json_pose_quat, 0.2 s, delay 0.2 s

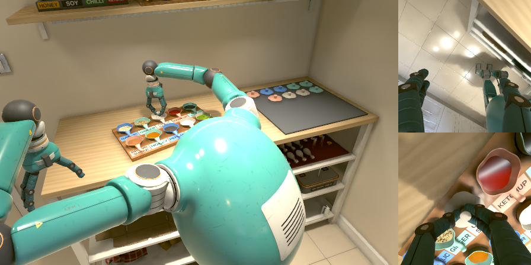R 589 -272 918, -4 -1 -100, -91 -42 4, 5, tips 0 -14 144, 12 7 146, -12 11 146. L 323 359 1056, 1 0 -100, 0 -100 0, 126, tips 0 75 145, 12 -74 147, -12 -74 147. Base. Camera -331 513 1578, 53 -64 -56, -78 -62 -4
{"right": {"position": [0.589, -0.272, 0.918], "rotation": [0.015, 0.843, -0.538, -0.016], "gripper": 0.005, "thumb": [0.000, -0.014, 0.144], "index": [0.012, 0.007, 0.146], "middle": [-0.012, 0.011, 0.146]}, "left": {"position": [0.323, 0.359, 1.056], "rotation": [0.002, -1.000, -0.001, -0.003], "gripper": 0.126, "thumb": [0.000, 0.075, 0.145], "index": [0.012, -0.074, 0.147], "middle": [-0.012, -0.074, 0.147]}, "base": [0.000, 0.000, 0.000]}

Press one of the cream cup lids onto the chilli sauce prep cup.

{"right": {"position": [0.589, -0.271, 0.907], "gripper": 0.000, "thumb": [0.000, -0.002, 0.139], "index": [0.012, -0.003, 0.142], "middle": [-0.012, -0.002, 0.140]}}
